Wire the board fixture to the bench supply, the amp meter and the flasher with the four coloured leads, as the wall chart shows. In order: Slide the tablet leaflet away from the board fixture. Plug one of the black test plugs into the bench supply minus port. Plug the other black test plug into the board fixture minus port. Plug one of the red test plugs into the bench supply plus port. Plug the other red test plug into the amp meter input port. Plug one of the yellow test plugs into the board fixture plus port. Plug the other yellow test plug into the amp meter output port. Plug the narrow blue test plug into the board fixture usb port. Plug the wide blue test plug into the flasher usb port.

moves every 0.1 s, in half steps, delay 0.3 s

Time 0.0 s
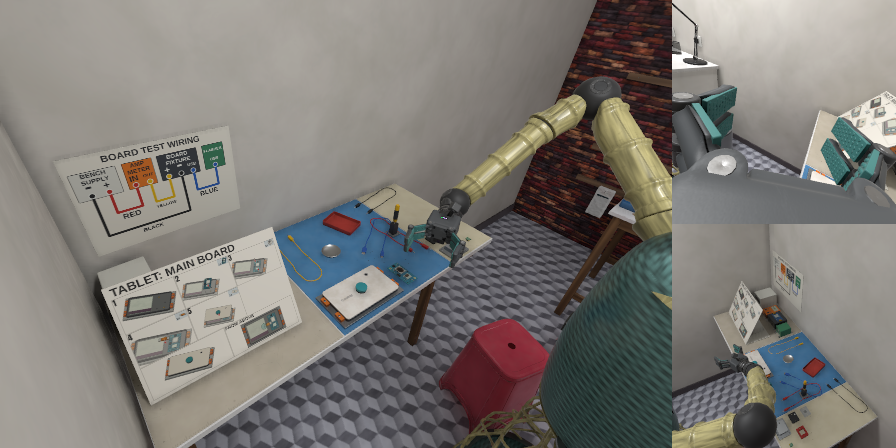C536 R566645421452514413413504549112e685566504

hold
R500496500
R500486500e500486500
R500474498e498474500
R498462498e500464500
R498454498e502456498
R500450500e503452496
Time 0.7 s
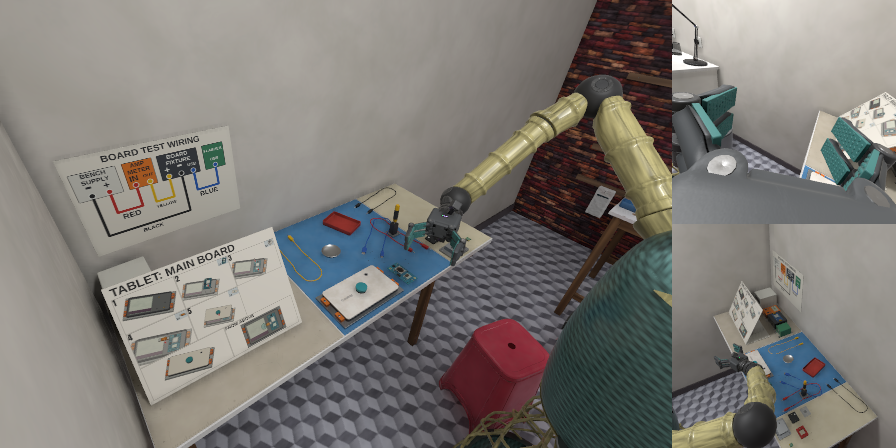C536 R566642421452514413413504549112e685565504

R500456500e502456498
R500460500e500462500
R500460500e500460500
R500460498e500460500
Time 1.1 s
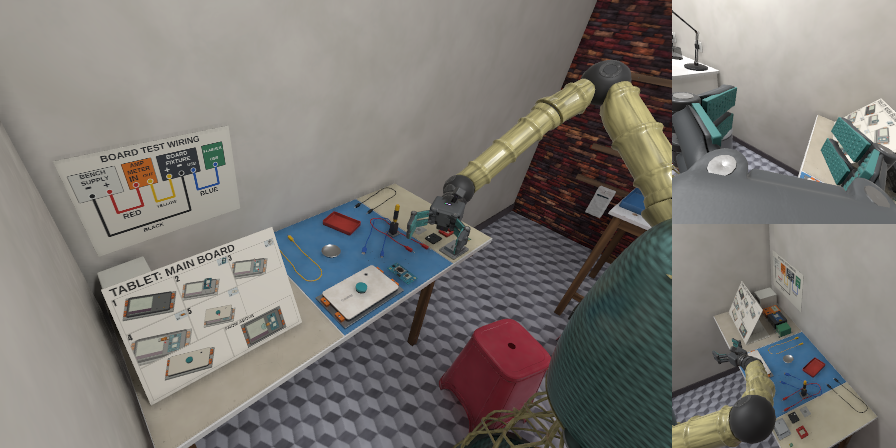C536 R566634421452514413413504549112e685555504

R500462498e498462502
R498460500e500460502
R498456500e500458500
R500460498e500458500
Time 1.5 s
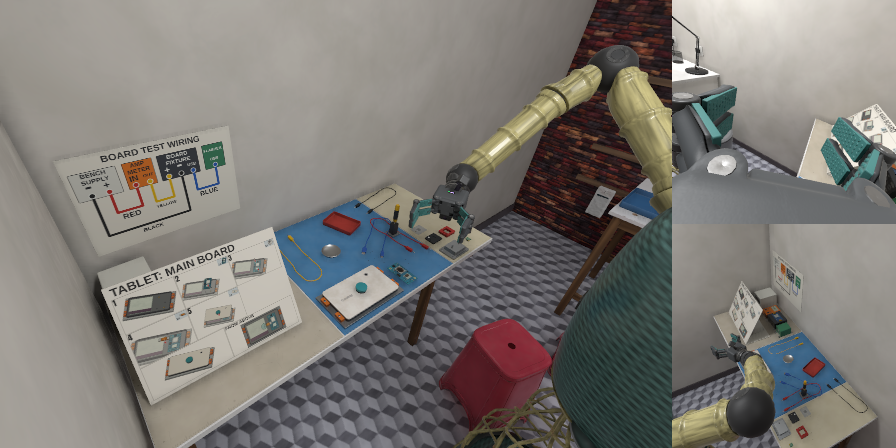C536 R566624421452514413413504549112e686546504

R500460498e500458500
R500460500e500460500
R500460500e500460500
R500466500e497464504
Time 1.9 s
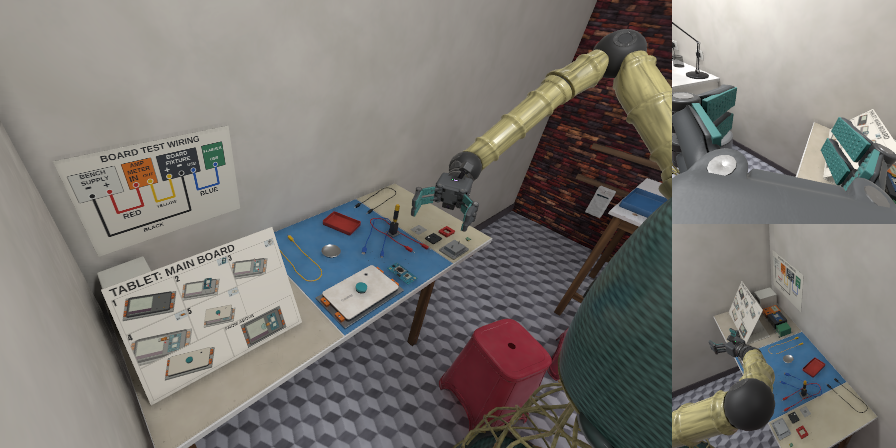C536 R566615421452514413413504549112e685537504

R500478498e495474505
hold
R498500500
hold
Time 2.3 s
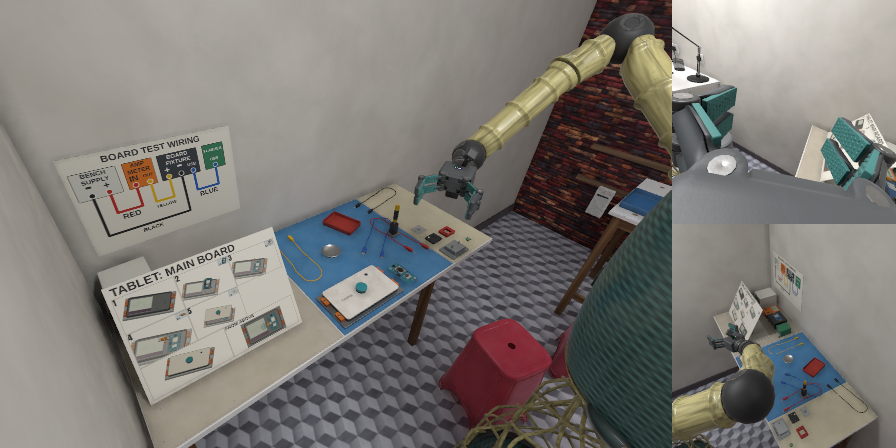C536 R566606421452514413413504549112e685528504

hold
hold
hold
B500500501
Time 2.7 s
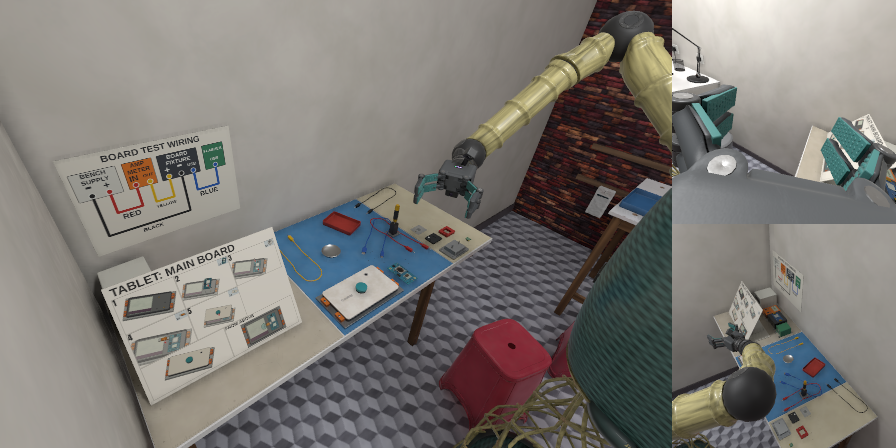C536 R566606421452514413413504549112e685527504

B501500503
B502500505
B503500506
B504500508
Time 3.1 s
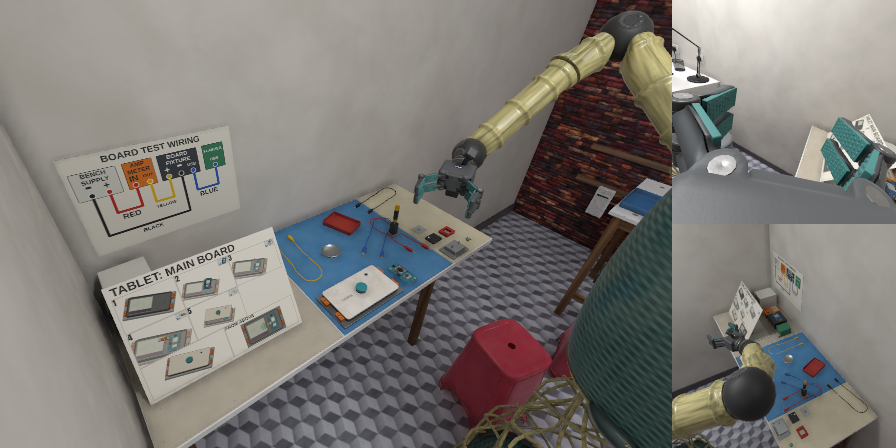C536 R566606421452514413413504549112e685527504

B505500510
B505500511
B505500512
B506500514
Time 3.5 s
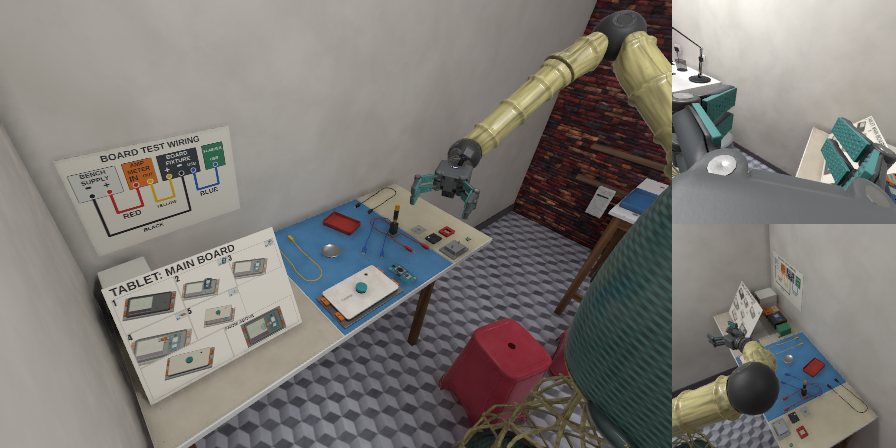C536 R563606419454514412412504547112e681527506

B507500515
B508500516
B508500516
B507500517
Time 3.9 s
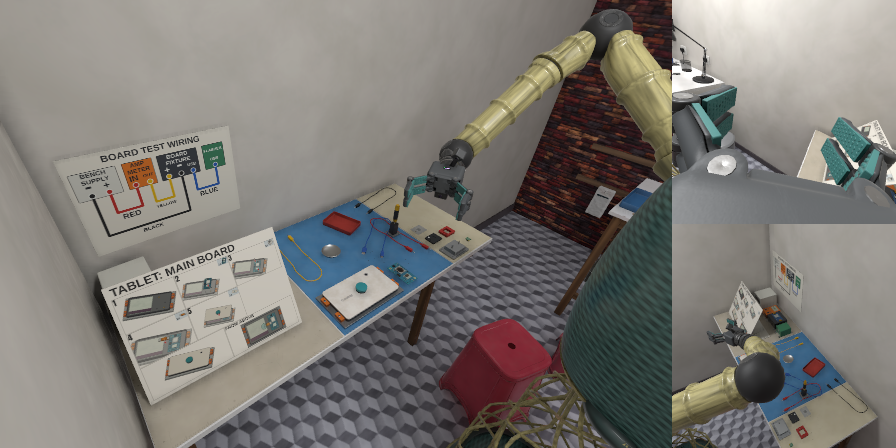C536 R559606417457514411410504543112e673527507

B508500517
B508500517
B508500517
R500500500 B508500517
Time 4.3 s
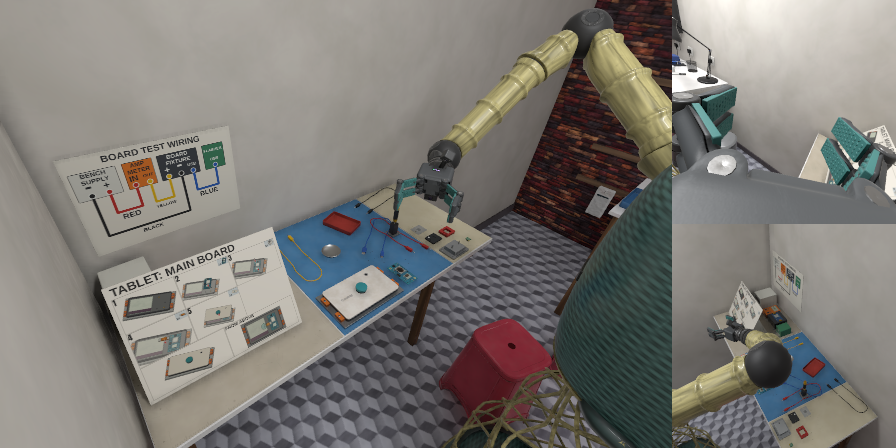C536 R553606413462514409408504539112e663527509

B507500516
B507500515
B507500515
B506500514
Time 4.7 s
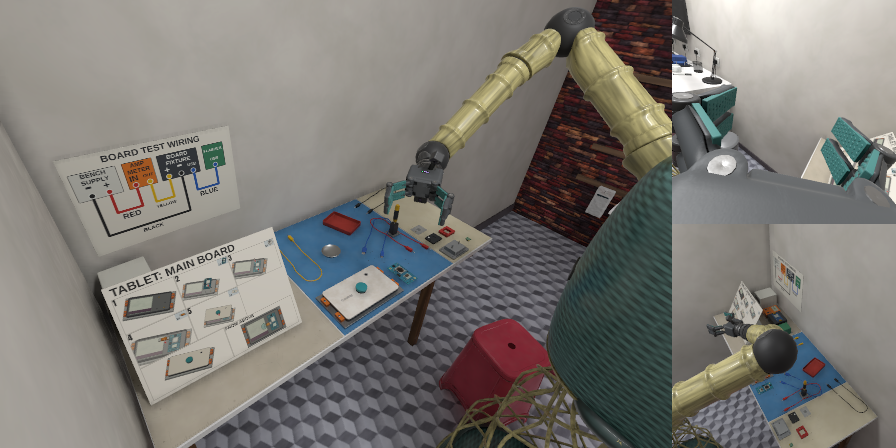C536 R548606410466514407406504535112e652527511

B505500512
B505500511
B505500509
B504500507
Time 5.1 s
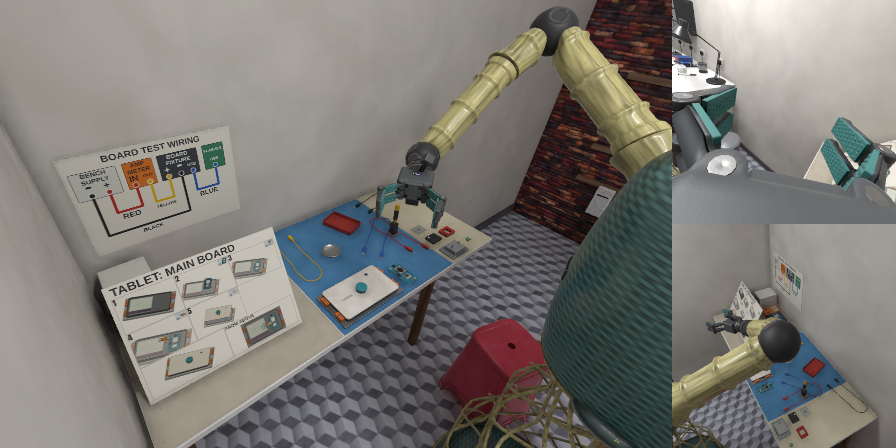C536 R543606406470514405405504530112e643527512

B502500506
B501500504
hold
hold
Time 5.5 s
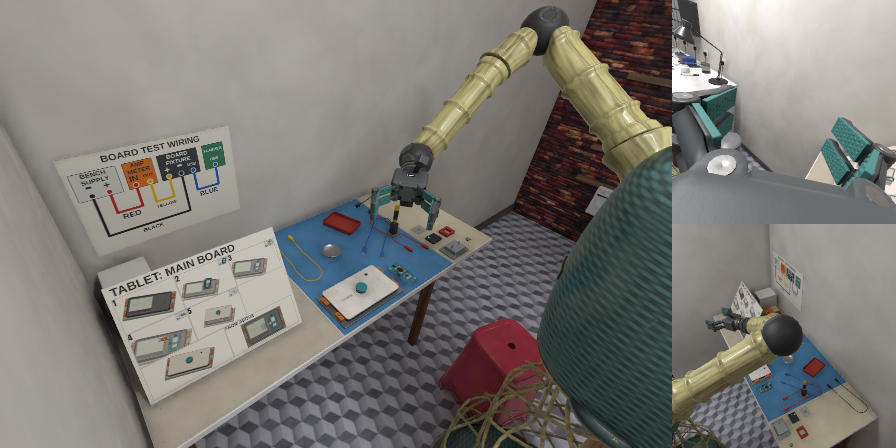C536 R540606404473514405404504527112e636527513

hold
hold
hold
hold
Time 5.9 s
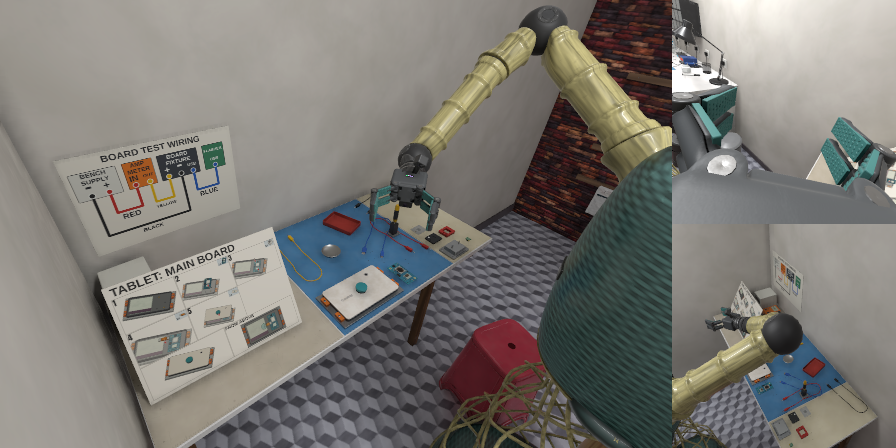C536 R540606403474514404404504527112e635527512

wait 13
R496500497
R491502496502504500500
R485506493504506499500
R482506490506508499500e494508501
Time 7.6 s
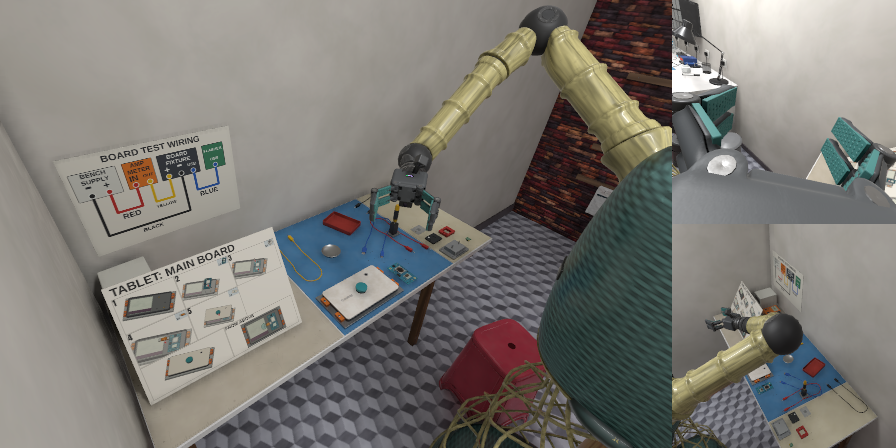C536 R540606403474514404404504527112e635527512

R476508489506510499500e493512505
R473510491508510500500e491512504
R467512489510512500500e489512502
R464512487511516498500e487514502
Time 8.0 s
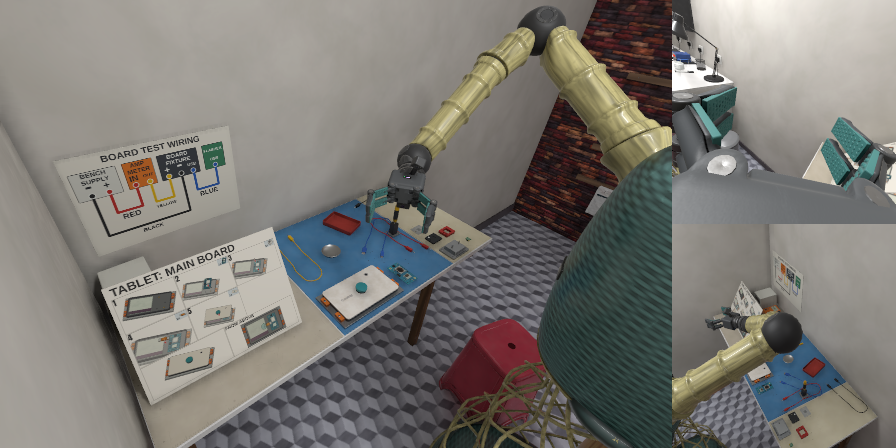C536 R537607402470517406405504531112e634528512

R462512486513518498500e487516502
R460514488515518497500e485518503
R459516490515520495500e483520503
R461516490515520495500
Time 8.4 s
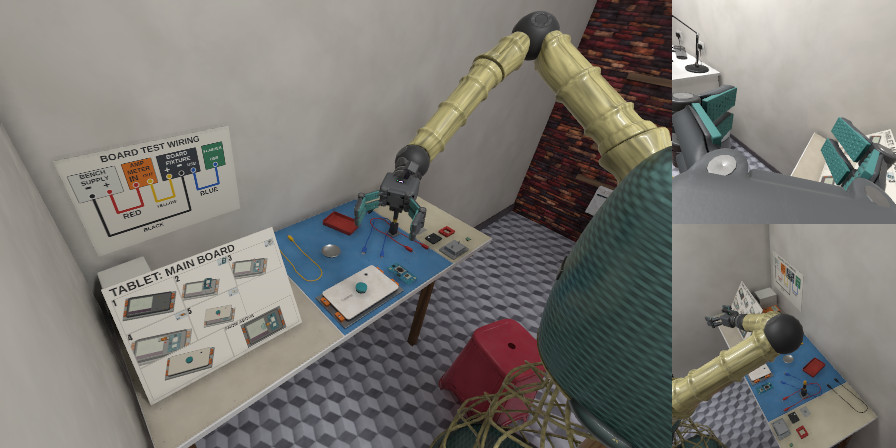C536 R531609400463522410408502538112e631531513

R463516491517522495500
R465516493520522494500
R468518498520522492500
R472516498520522490500
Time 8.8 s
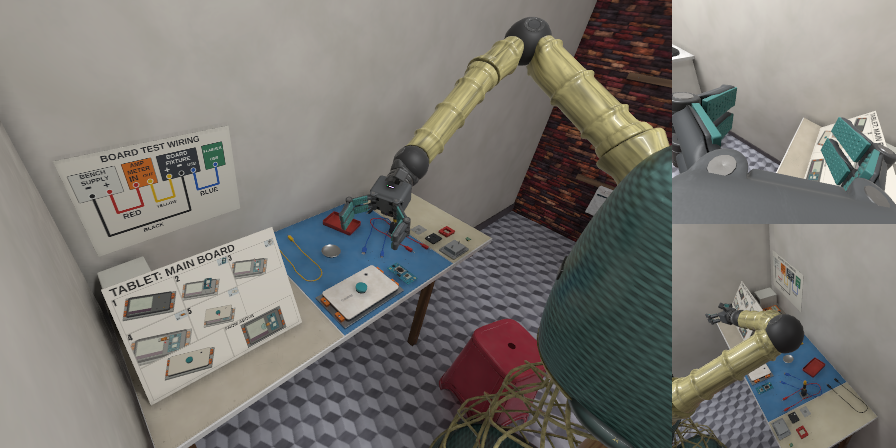C536 R521613397451534420415500552112e627534512

R477516502520520490500e481530504
R483514505521520488500e482534507
R489516506521520486500e479536504
R494514507521518486500e479530502
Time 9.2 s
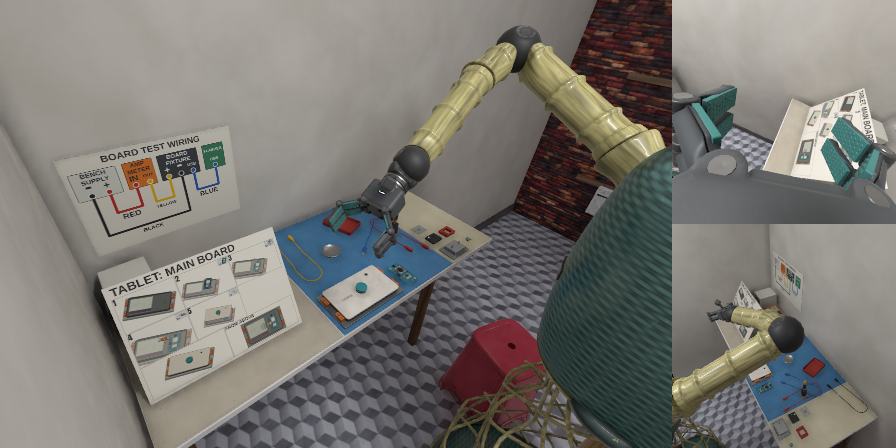C536 R514617396442548435424496565112e622539512

R500512508521516486500e480528500
R506510509522516484500e482526500
R512508513520514484500e482526498
R516506513520514484500e482526498
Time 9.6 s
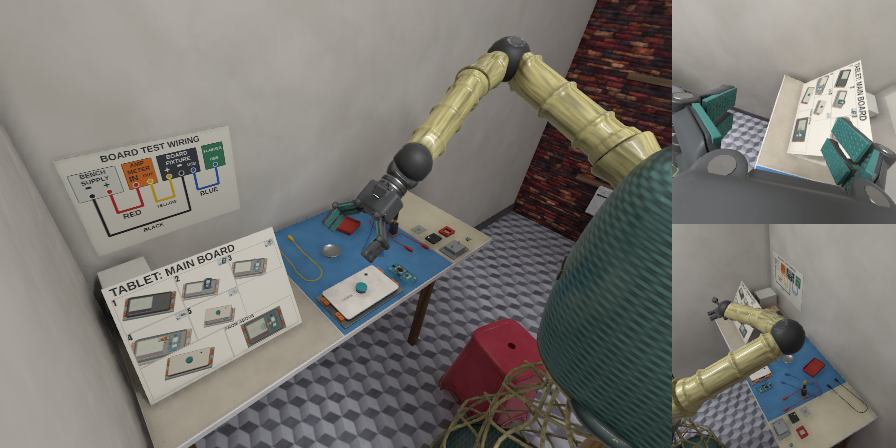C536 R511620397439563452434492574112e618546513

R518502514520512484500e480526496
R522502515520510484500e482522496
R524500515518508483500e486518497
R526498513518508483500e484520497
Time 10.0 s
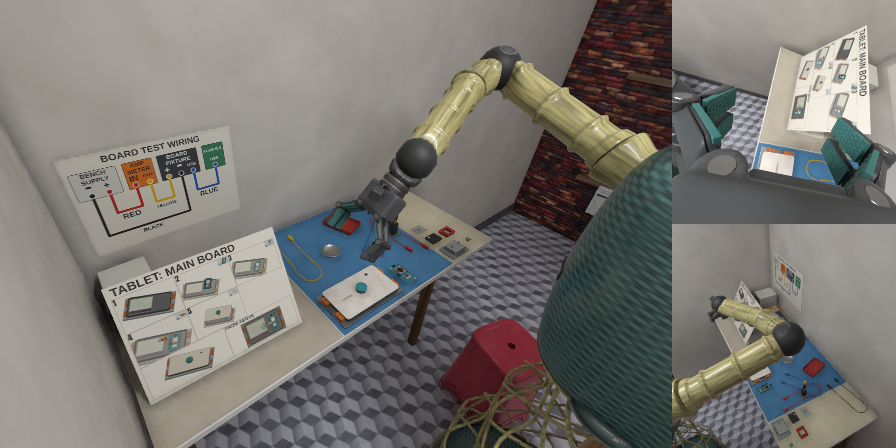C536 R513622400443576469441488580112e614552513

R526496513515506485500e486522497
R524494513515504485500e488516498
R524496513513504486500e489514496
R520494510513504488500e489512496
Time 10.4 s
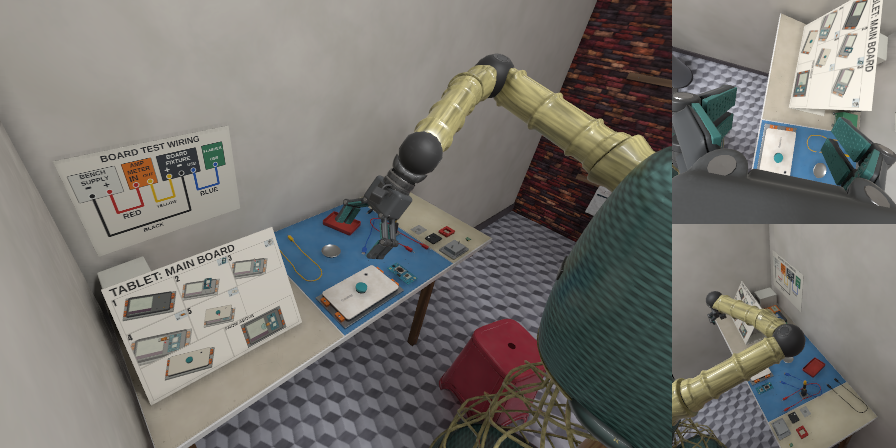C536 R519622404452586484445485582112e611557513

R519494508510502490500e491510496
R515496507508502491500e491512496
R513496507507502493500e494508499
R509496504505502495500e496504499
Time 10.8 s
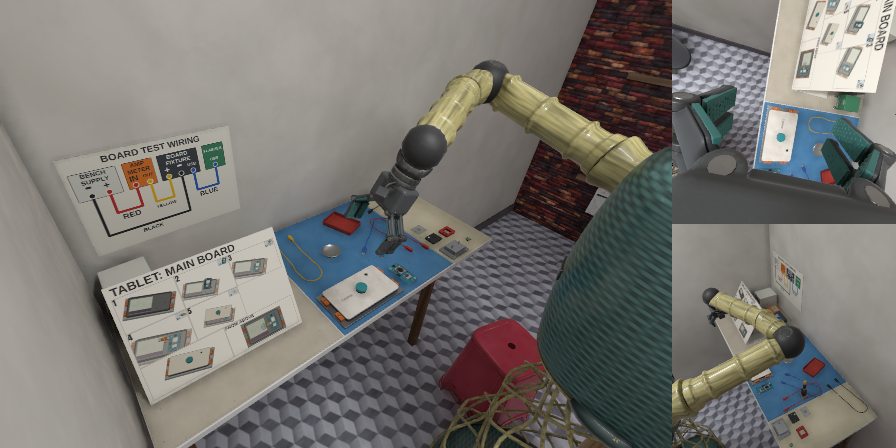C536 R524621407461592494446482582112e609561513

R505498503
hold
hold
hold
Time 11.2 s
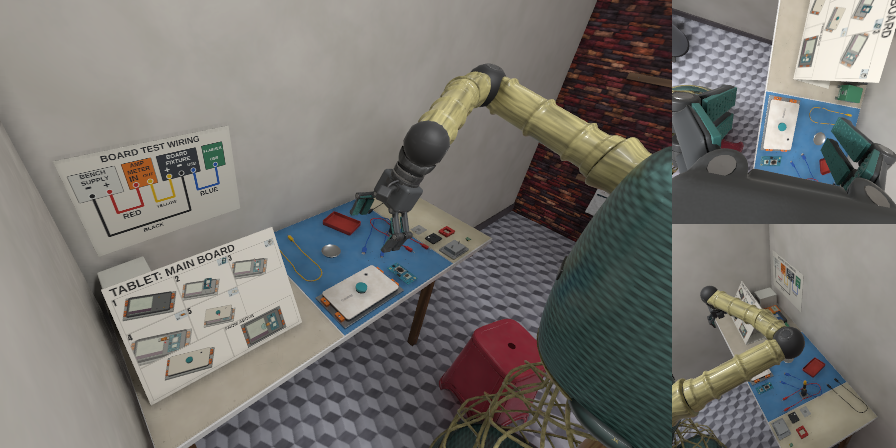C536 R527620409465594499446481582112e608563512

hold
B500500502
B500500504
B500500506
B500500508
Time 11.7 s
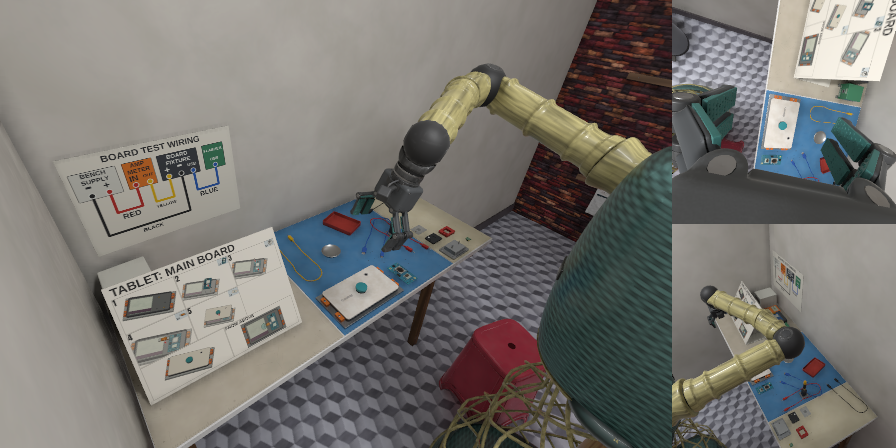C536 R527620409466594499446481582112e608563512

B500500510
B500500512
B500500514
B500500515
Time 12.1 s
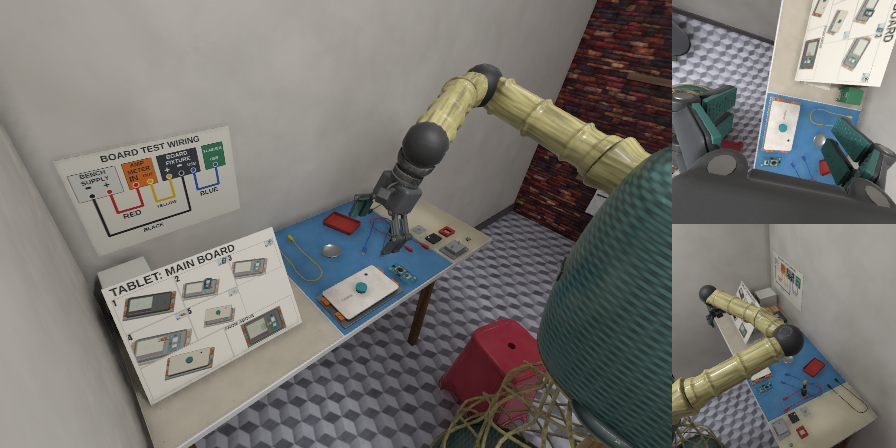C536 R526620406466594499445481581112e605563511

B500500515
B500500516
B500500517
B500500517
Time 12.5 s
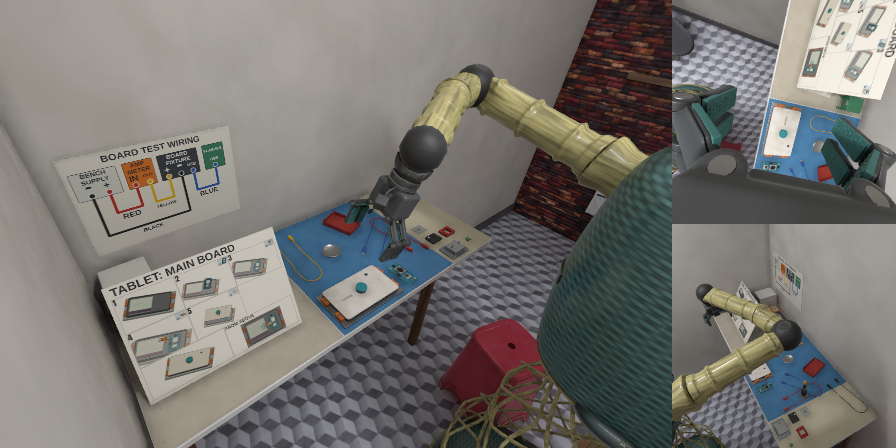C536 R524620400466594497441481578112e599563509

B500500516
B500500516
B500500516
B500500515
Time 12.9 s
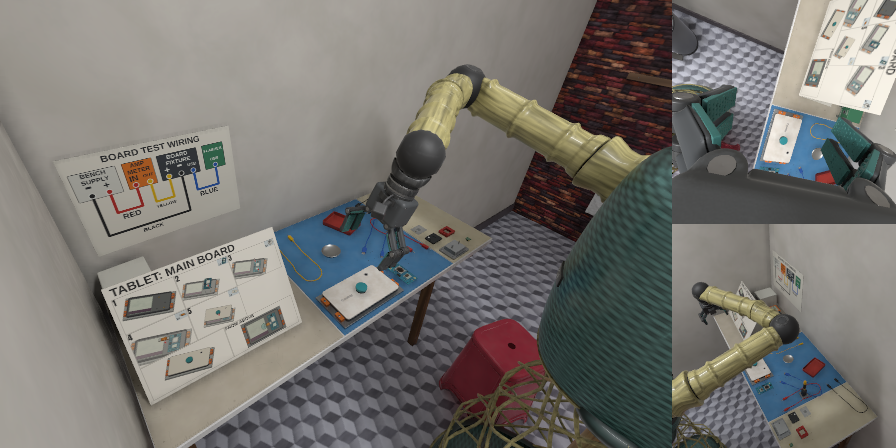C536 R522620393466594496437481576112e591563505

B500500514
B500500512
B500500510
B500500509
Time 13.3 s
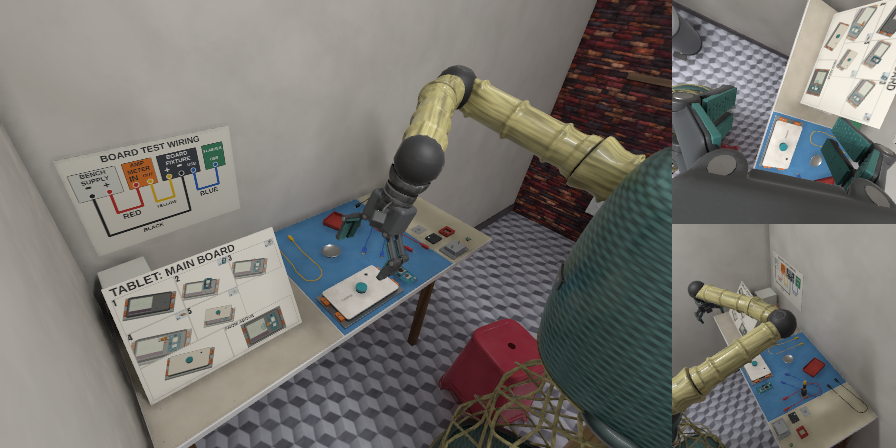C536 R520620386466594494433481572112e584563502

B500500507
B500500504
B500500502
hold
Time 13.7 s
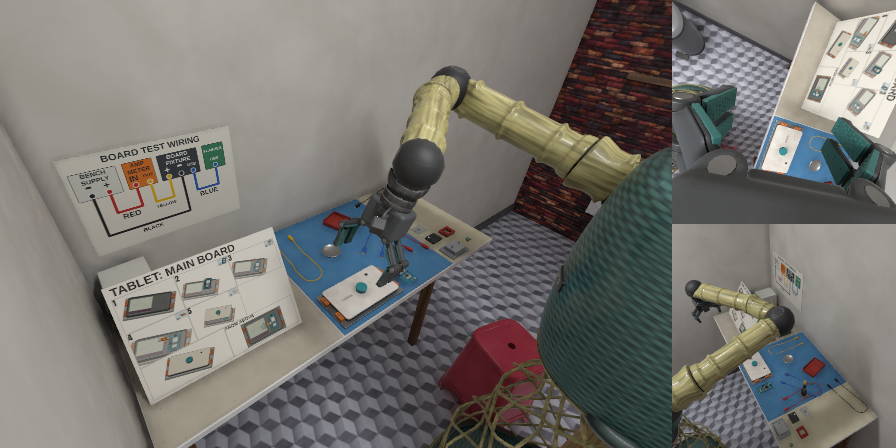C536 R520620381466594493431481570112e579563499

hold
hold
hold
hold
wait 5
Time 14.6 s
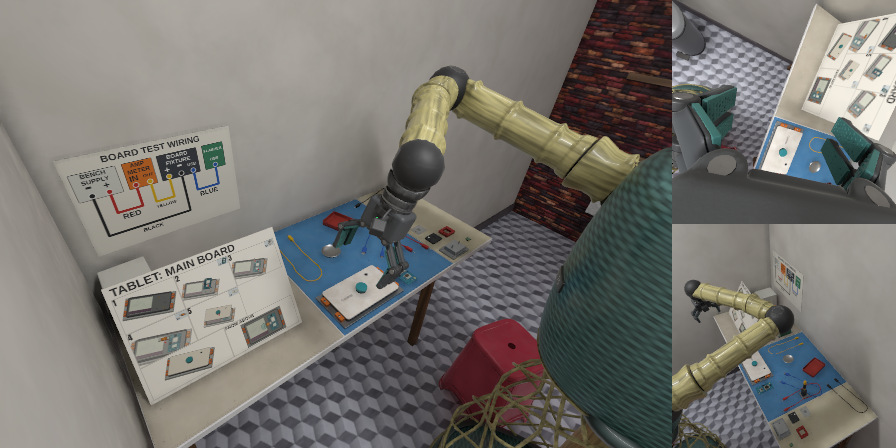C536 R519620381466594493431481570112e578563498

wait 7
R500500500500500500460
R500500500500500500460
R500500498500500500460
R500500498500500500460
R500500500500500500464
hold
hold
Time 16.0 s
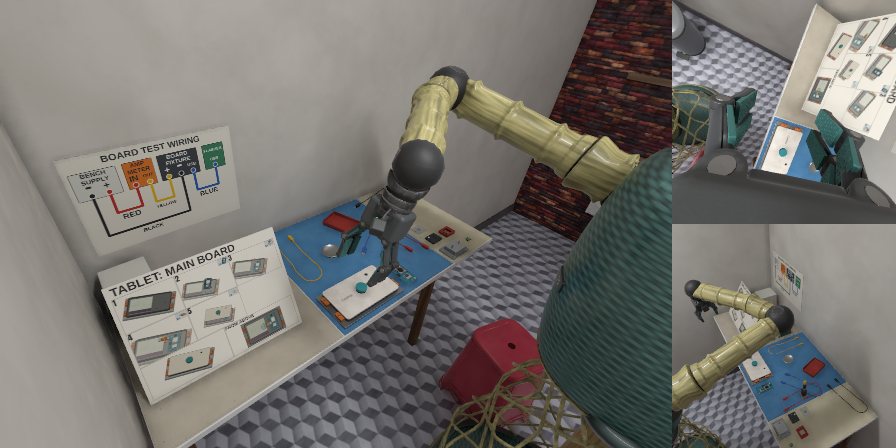C536 R519620381466594493431481570078e578563498

hold
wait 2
B496500500
B483500500
B469500500
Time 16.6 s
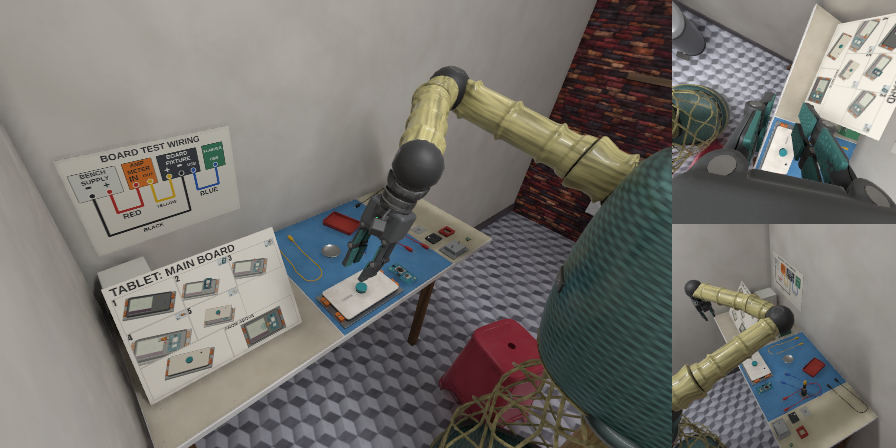C536 R519620381466594493431481570034e578563498

B463500501
B466500501
B477500500
B491500502
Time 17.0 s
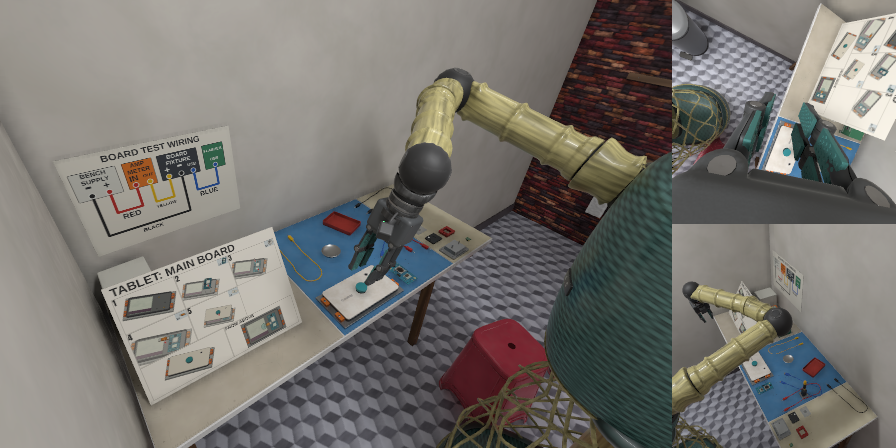C536 R525621378467594492431481570034e585563495

B499500511
B500500523
R504496493 B499500536
B500500547
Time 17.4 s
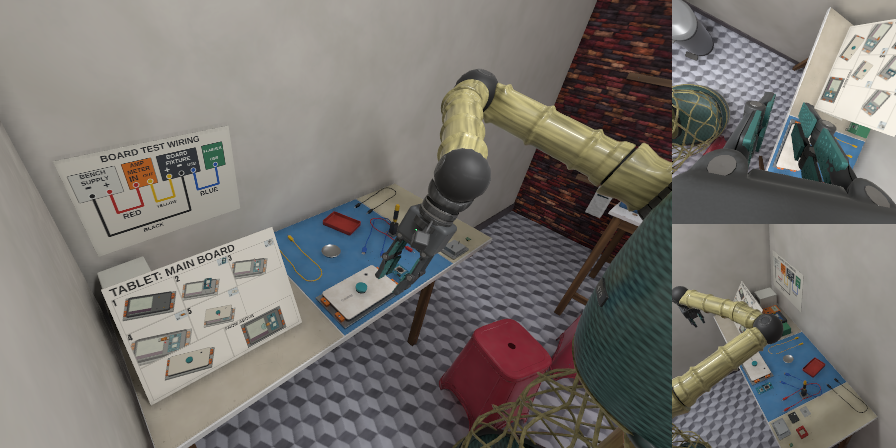C536 R536620373466594493431480570034e593563491

R499500496 B501500557
R494504499 B501500565
B500500571
B500500574
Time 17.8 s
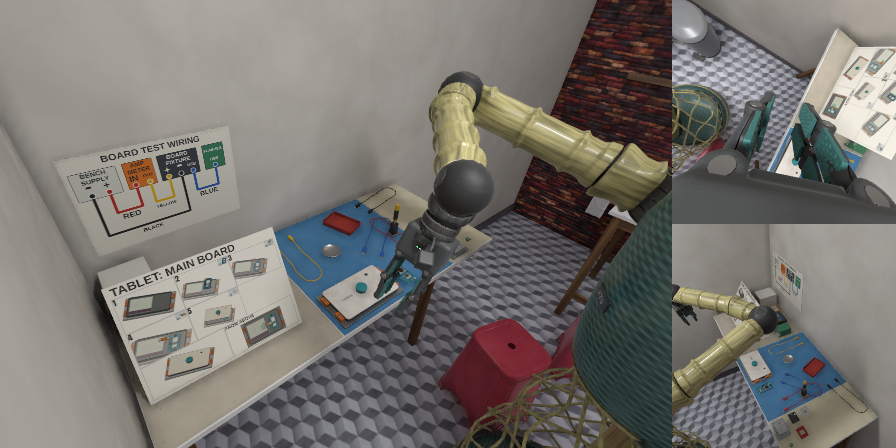C536 R534620357467594489424481562034e579563481

B500500575
B500500574
B500500570
B500500564
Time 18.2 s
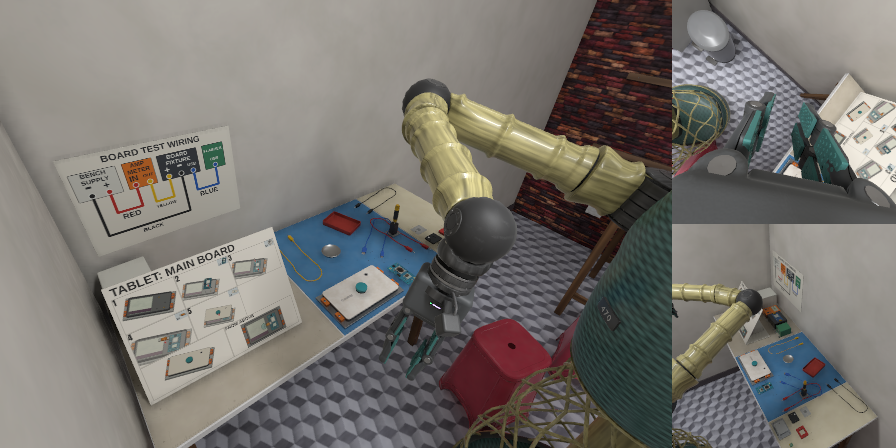C536 R535620326470594482412481544034e553563456

B500500555
B500500545
B500500534
R499498504 B500500522
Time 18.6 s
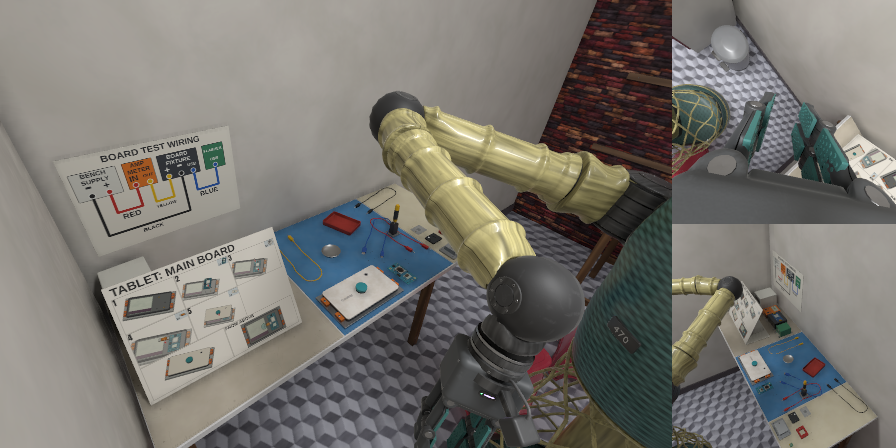C536 R543620295475594477405481525034e533563426

hold
R501500504 B506500496
B516500485
R494502501 B526499476
